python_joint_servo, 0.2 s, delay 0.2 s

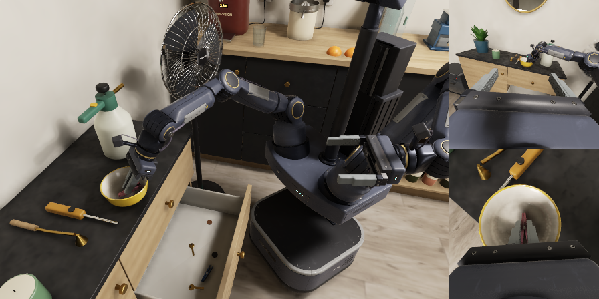R joints -7 60 28 40 120 -62 30, 761 -96 476, 57 -1 -82, -2 -100 0, 11. L joints 16 -33 -17 124 65 62 82, 336 266 679, 82 -57 -7, -56 -82 5, 110. Torso joints 284. Camera 797 553 1110, -38 -66 -64, -87 50 0
right.servo_j([-0.120, 1.048, 0.496, 0.696, 2.103, -1.075, 0.530])
right.gripper.move(0.011)
left.servo_j([0.275, -0.584, -0.295, 2.172, 1.131, 1.079, 1.427])
left.gripper.move(0.110)
torso.move(0.284)

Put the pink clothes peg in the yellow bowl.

right.servo_j([-0.114, 1.044, 0.497, 0.709, 2.103, -1.064, 0.539])
right.gripper.move(0.028)
